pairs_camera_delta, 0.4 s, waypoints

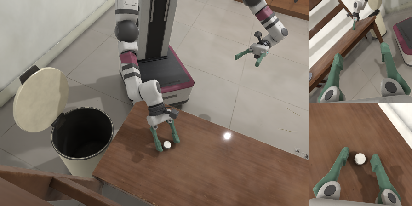R 50 151 748, 30 94 14, -86 33 -38, 60. L 465 -216 1001, -76 58 -30, -60 -43 68, 100. Camera 695, 11 -61 -79

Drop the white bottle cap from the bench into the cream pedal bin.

R: position x=+0 y=+0 z=-1 rotation rx=-0.2 ry=+0.7 rz=+0.1 grip=-38 | L: position x=+0 y=+0 z=+0
